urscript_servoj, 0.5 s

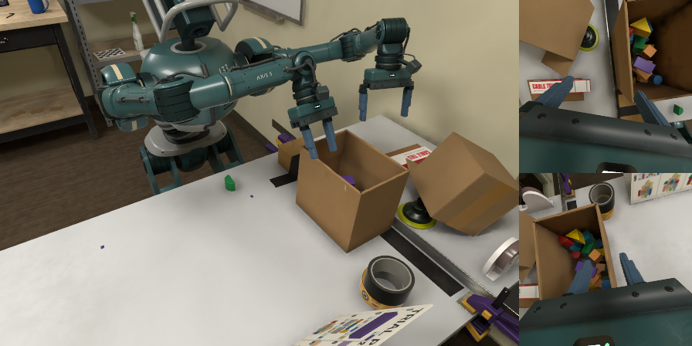R joints 110 -11 -88 77 75 -91 87, 473 151 245, 56 0 -83, 1 -100 0, 50. L joints 109 71 -82 99 98 -101 10, 454 373 271, 24 -9 -97, -35 -94 0, 110. Torso joints 262. Base. Camera 999 -353 744, -67 41 -63, 52 85 0
servoj([1.9113, -0.1956, -1.5367, 1.3442, 1.3088, -1.5909, 1.5234]) # right
rq_move(139) # right
servoj([1.9111, 1.2358, -1.4235, 1.7287, 1.7186, -1.7547, 0.1730]) # left
rq_move(0) # left
set_torso([0.262])
set_base([0.000, 0.000, 0.0000])

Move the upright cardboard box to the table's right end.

servoj([1.8251, -0.1983, -1.6328, 1.2858, 1.2476, -1.4828, 1.4990]) # right
rq_move(153) # right
